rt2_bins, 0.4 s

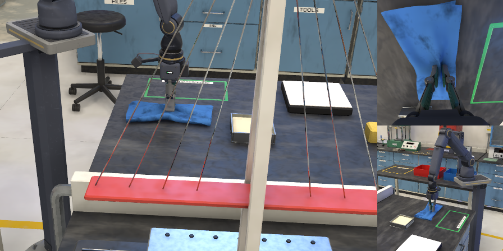R 445 136 844, 0 0 -100, -68 73 0, 8. Camera 1433 -734 1467, -64 61 -46, 68 74 3

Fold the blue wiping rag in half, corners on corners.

0 97 175 128 128 128 128 244
